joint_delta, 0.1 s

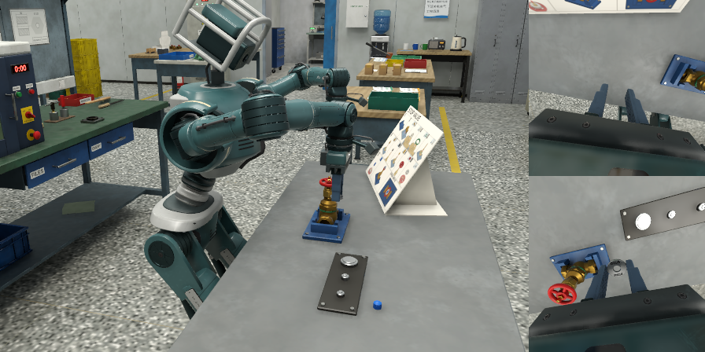R joints 115 37 -107 113 -73 81 -108, 398 -127 978, 0 -1 -100, 0 -100 1, 33. L joints 120 71 -103 129 -72 96 -122, 329 271 1011, 0 0 -100, 0 -100 0, 32. Torso joints 351. Base. Camera 557 -1316 1434, -27 91 -32, 96 28 -1

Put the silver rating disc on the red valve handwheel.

R515428531485537504556490
